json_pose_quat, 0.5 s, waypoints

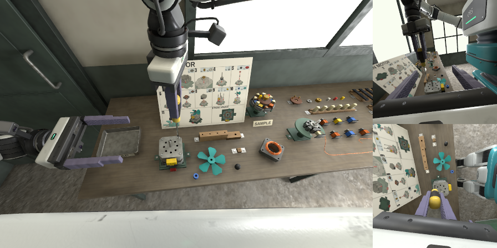R 407 25 1065, 0 0 -100, -98 22 0, 28. L 330 174 1037, 8 -100 -5, -100 -8 0, 112. Base. Head -1 54. Camera 143 -1 1354, 59 -1 -81, -2 -100 0
{"right": {"position": [0.407, 0.025, 1.065], "rotation": [0.001, 0.626, -0.780, 0.000], "gripper": 0.028}, "left": {"position": [0.330, 0.174, 1.037], "rotation": [0.466, 0.533, -0.492, 0.506], "gripper": 0.112}, "base": [0.000, 0.000, 0.000], "head": [-0.017, 0.942]}

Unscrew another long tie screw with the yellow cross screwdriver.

{"right": {"position": [0.406, 0.026, 1.066], "rotation": [0.001, 0.125, -0.992, 0.000], "gripper": 0.000}, "left": {"position": [0.330, 0.174, 1.038], "rotation": [0.466, 0.532, -0.493, 0.507]}}
